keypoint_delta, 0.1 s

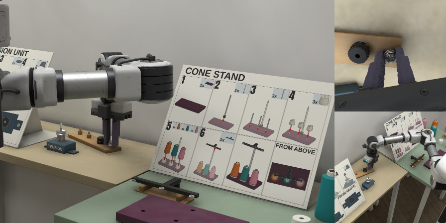R -145 449 1543, 0 100 1, 86 0 -51, 18. Camera 479, 1 23 97, 100 -4 0

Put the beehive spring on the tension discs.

R500475500504500497494500503
